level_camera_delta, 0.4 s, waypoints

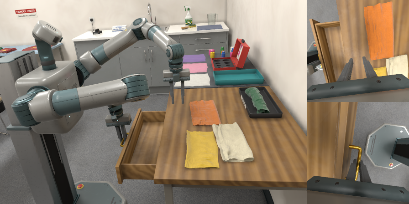R -231 774 1176, 8 100 -2, -99 8 13, 12. L 77 555 1187, 0 100 0, 100 0 -9, 38. Base. Camera 1497, -4 42 91, 100 9 0

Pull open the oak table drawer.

R484500504501501501488 L500500499500500498500 B500500500
